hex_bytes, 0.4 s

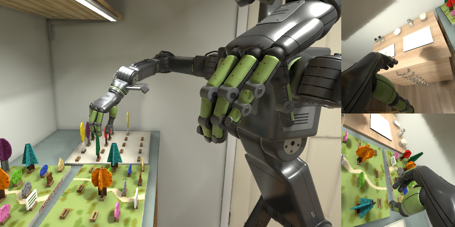R -231 270 819, -17 99 -4, -50 -12 -86, 27, tips 15 26 125, 24 67 126, 6 68 125, -10 40 66, -21 39 60. L 97 78 283, 0 100 0, 93 0 37, 96, tips 15 12 123, 21 -106 124, 4 -106 125, -13 -107 122, -28 -104 102. Base. Camera 1282, 1 24 97, 100 -2 0

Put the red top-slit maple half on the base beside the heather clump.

50650C80288E747B7BB94800800800800800800800800800800800800800800800800800800800800800000800800800800800800800800800800800800800800800800800800
